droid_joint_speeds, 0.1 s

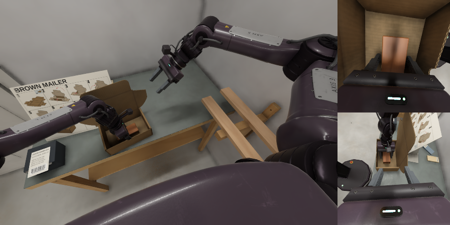R joints 96 54 -96 92 -53 36 37, 548 -120 277, 3 72 -69, 97 15 21, 60. L joints 75 29 -101 83 -59 -6 63, 506 77 18, 4 -20 -98, -98 -20 0, 75. Torso joints 749. Base. Head -20 54. Camera 125 -26 670, 54 -20 -81, -34 -94 0

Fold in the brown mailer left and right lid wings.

[-0.08, 0.03, 0.02, 0.05, 0.03, -0.06, -0.02, 0.45, -0.04, -0.02, -0.04, -0.04, 0.07, -0.02, -0.02, 0.32, 0.084, 0.000, 0.000, 0.00, 0.00, 0.00]
